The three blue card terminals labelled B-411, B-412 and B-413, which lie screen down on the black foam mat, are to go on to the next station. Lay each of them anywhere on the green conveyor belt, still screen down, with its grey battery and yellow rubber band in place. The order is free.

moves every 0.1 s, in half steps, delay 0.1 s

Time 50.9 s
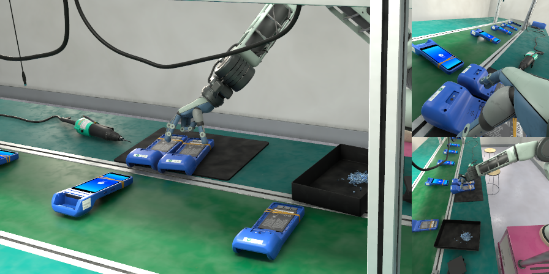C522 R475664660481585452406497533081t513490603i520589604m506590605r492534555l482533550e576582744

R503536501
R503540501
R503534501
R503522498
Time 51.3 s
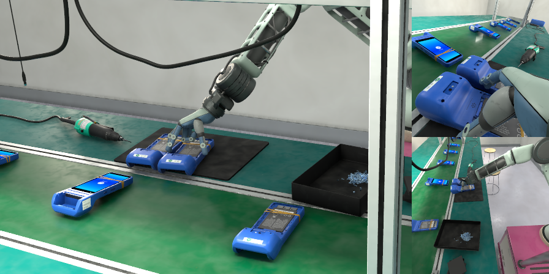C522 R475673660480585452406497534081t513490603i520589604m506590605r492534555l482533550e574585741

R506510498
R511502498
R514496496
R514496496
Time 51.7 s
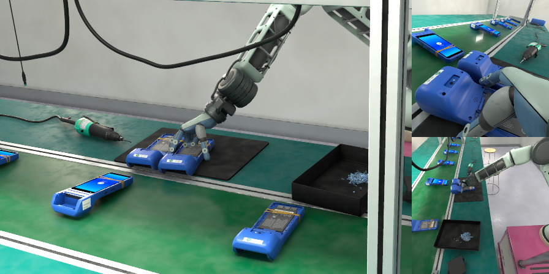C522 R476674660480585452406497534081t513490603i520589604m506592605r492534555l482533550e574584740

R516496495m499497501
R516496495m499496501
R508488497500494500500
R498480501500486500500m499494501
